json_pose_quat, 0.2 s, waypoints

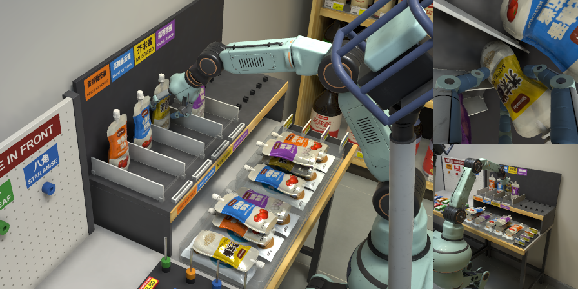R 667 15 266, 61 -1 -79, 79 -1 61, 62, tips 0 -37 147, 36 19 147, -36 18 147. Base. Camera -100 1261 1214, 34 -72 -60, -89 -46 4
{"arm": {"position": [0.667, 0.015, 0.266], "rotation": [0.233, 0.673, 0.665, 0.225], "gripper": 0.062, "thumb": [0.000, -0.037, 0.147], "index": [0.036, 0.019, 0.147], "middle": [-0.036, 0.018, 0.147]}, "base": [0.000, 0.000, 0.000]}

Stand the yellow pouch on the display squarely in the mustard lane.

{"arm": {"position": [0.660, 0.015, 0.274], "rotation": [0.233, 0.672, 0.665, 0.226], "gripper": 0.046, "index": [0.029, 0.019, 0.146], "middle": [-0.030, 0.019, 0.146]}}
